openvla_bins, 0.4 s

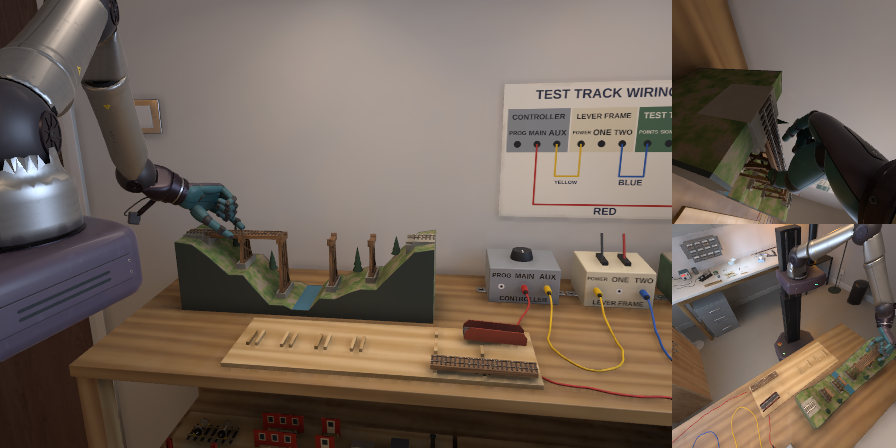R -223 11 1237, 76 64 4, 20 -29 94, 32, tips 15 14 124, 15 79 126, 7 43 74, -10 41 64, -21 39 60. Base. Camera 506, -3 -96 -27

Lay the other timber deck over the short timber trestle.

169 119 90 128 128 134 86 128 128 128 128 128 128 128 128 128 128 127 129 128 128 128 128 128 128
